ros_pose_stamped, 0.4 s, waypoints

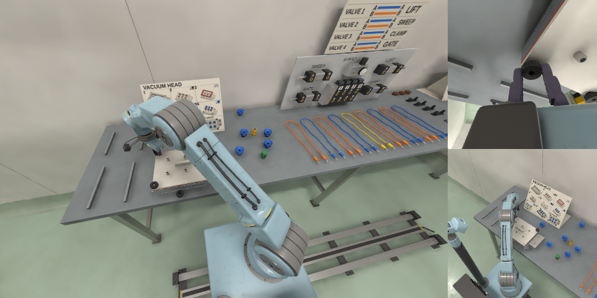R 549 394 81, 0 0 -100, -74 -67 0, 29. Base. Camera 17 168 625, 65 -14 -75, -21 -98 0
pose: {position: {x: 0.5493, y: 0.3944, z: 0.0809}, orientation: {x: -0.914, y: 0.406, z: 0.000, w: 0.001}}
gripper: {position: 0.0286}
base: {forward: 0.0000, left: 0.0000, turn_left: 0.000}

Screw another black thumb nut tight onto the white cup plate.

pose: {position: {x: 0.5535, y: 0.3853, z: 0.0789}, orientation: {x: -0.665, y: 0.747, z: 0.003, w: 0.000}}
gripper: {position: 0.0207}
base: {forward: -0.0001, left: 0.0006, turn_left: 0.000}
